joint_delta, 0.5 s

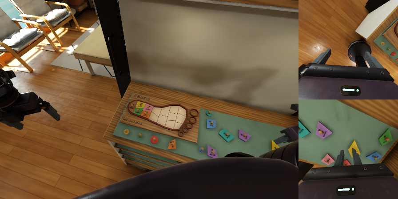R joints 89 123 -110 92 -69 0 -114, 145 -641 88, 0 0 -100, -12 -99 0, 26. L joints 136 55 -136 114 -74 20 142, 435 287 256, 0 0 -100, 0 -100 0, 110. Torso joints 799. Base. Camera 123 -22 680, 56 -17 -81, -29 -96 0

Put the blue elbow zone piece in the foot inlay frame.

R465443462242541630320500 L502500501499497503499500 T497 B500500500
